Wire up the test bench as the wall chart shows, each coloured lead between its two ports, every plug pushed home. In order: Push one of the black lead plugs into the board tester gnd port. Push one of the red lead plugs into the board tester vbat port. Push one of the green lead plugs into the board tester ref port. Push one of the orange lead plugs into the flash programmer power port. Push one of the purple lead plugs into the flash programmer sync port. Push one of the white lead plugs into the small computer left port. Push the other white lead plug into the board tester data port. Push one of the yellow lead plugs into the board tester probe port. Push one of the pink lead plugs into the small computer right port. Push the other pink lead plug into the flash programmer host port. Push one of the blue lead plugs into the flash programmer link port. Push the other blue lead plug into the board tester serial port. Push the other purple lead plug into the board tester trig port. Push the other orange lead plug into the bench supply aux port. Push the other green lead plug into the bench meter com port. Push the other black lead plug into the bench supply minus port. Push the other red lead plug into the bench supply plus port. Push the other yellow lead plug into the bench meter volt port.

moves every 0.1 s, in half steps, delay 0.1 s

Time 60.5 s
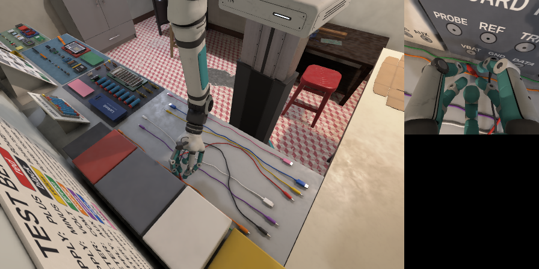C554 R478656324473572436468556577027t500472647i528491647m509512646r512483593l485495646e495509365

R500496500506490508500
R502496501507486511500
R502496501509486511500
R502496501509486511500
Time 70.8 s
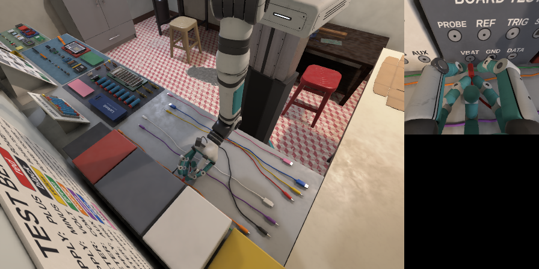C554 R482658321438543435482573566023t500472647i528491647m506506647r512483593l492497647e517529352

Rl505502497
Rl507502496
Rl505502497
Rl503501498
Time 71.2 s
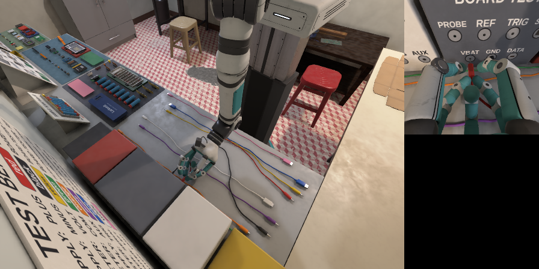C554 R482658321438543435482573566022t500472647i528491647m506506647r512483593l492497647e517529352

hold
Rl502501499
Rl505502498
Rl507503496
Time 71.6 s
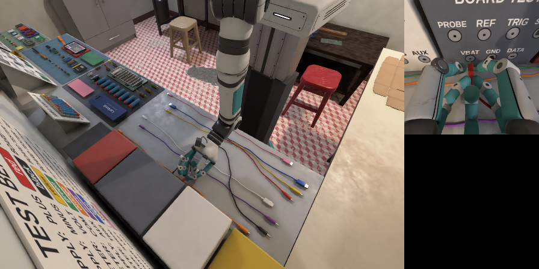C554 R482658321438543435482573566022t500472647i528491647m506506647r512483593l492497647e517529352

hold
Rl505502497
Rl503501498
hold
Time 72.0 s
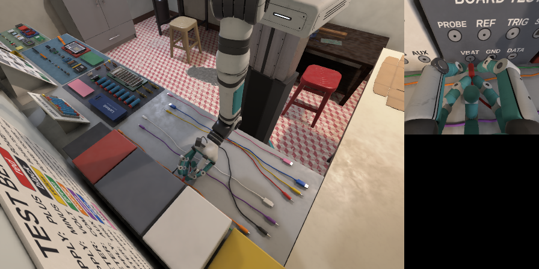C554 R482658321438543435482573566023t500472647i528491647m506506647r512483593l492497647e517529352

Rl502501499
Rl504502498
Rl505502497
Rl506502497
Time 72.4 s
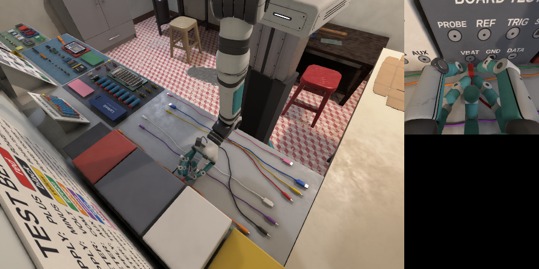C554 R482658321438543435482573566023t500472647i528491647m506506647r512483593l492497647e517529352

Rl506502497
Rl504502497
R499498502l503501498
R498500499l502501499
R496500499
